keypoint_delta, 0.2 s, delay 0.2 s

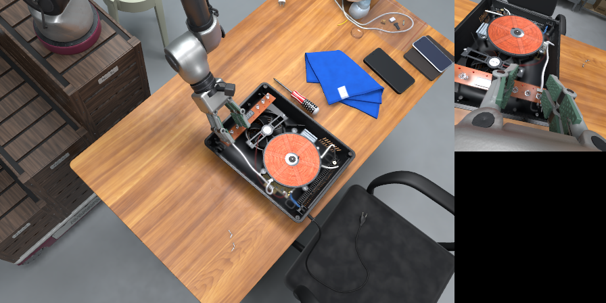R 93 1046 480, 55 68 -49, -67 0 -74, 52. Camera 1148, 7 93 37, 100 -7 0

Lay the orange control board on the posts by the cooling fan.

R495504502495500495506500507
